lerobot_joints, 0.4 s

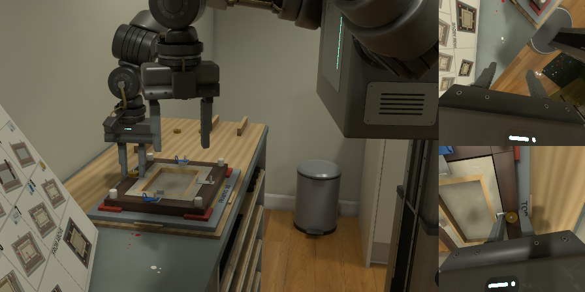R joints 102 1 -127 84 -54 15 -94, 552 -67 59, 0 0 -100, 100 -4 0, 30. L joints 130 37 -119 135 -66 20 110, 397 250 236, 0 0 -100, -96 -28 0, 64. Torso joints 800. Base. Camera 300 968 472, 5 -95 -32, -100 -5 1
{"right_j1.pos": 101.9, "right_j2.pos": 1.3, "right_j3.pos": -127.4, "right_j4.pos": 84.2, "right_j5.pos": -54.1, "right_j6.pos": 15.2, "right_j7.pos": -94.1, "right_grip.pos": 27, "left_j1.pos": 129.7, "left_j2.pos": 37.3, "left_j3.pos": -119.2, "left_j4.pos": 134.9, "left_j5.pos": -65.7, "left_j6.pos": 19.6, "left_j7.pos": 110.3, "left_grip.pos": 58, "t1.pos": 800.2, "forward.pos": 0.0, "left.pos": 0.0, "turn_left.pos": 0.0}

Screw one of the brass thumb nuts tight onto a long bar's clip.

{"right_j1.pos": 102.4, "right_j2.pos": 1.0, "right_j3.pos": -128.6, "right_j4.pos": 84.3, "right_j5.pos": -52.6, "right_j6.pos": 15.7, "right_j7.pos": -127.3, "right_grip.pos": 15, "left_j1.pos": 129.7, "left_j2.pos": 37.3, "left_j3.pos": -119.2, "left_j4.pos": 134.9, "left_j5.pos": -65.6, "left_j6.pos": 19.6, "left_j7.pos": 110.3, "left_grip.pos": 58, "t1.pos": 800.1, "forward.pos": 0.0, "left.pos": -0.1, "turn_left.pos": 0.0}
